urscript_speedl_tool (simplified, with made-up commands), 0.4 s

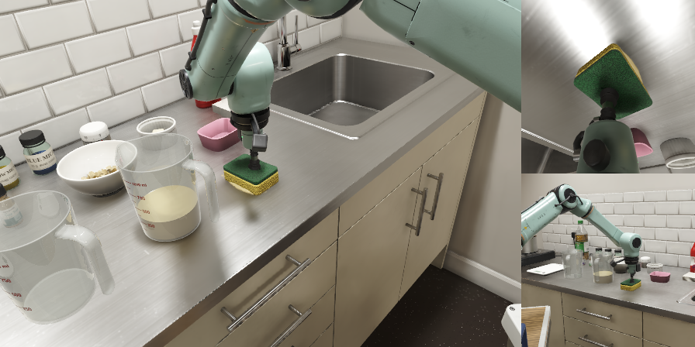R -41 418 652, 0 100 0, -92 0 -40, 40. Camera 443, -4 55 83, 100 7 0

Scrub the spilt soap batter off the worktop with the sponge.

speedl(in_tool([-0.082, 0.030, 0.001, 0.00, 0.00, 0.00]), a=5)
rq_move(0)
